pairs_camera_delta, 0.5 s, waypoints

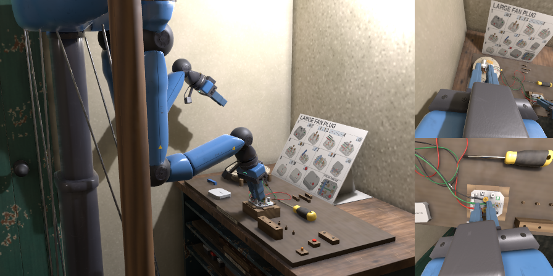R 173 194 1589, 29 86 42, 62 17 -77, 14. L 59 -147 1906, 71 55 45, 41 20 -89, 15. Base. Camera 638, -2 -97 -23

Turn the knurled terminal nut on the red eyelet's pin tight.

R: position x=-2 y=+0 z=+1 rotation rx=-0.6 ry=-24.3 rz=-5.6 | L: position x=+0 y=+0 z=+0 | base forward=+0 left=+0 turn_left=+0.0
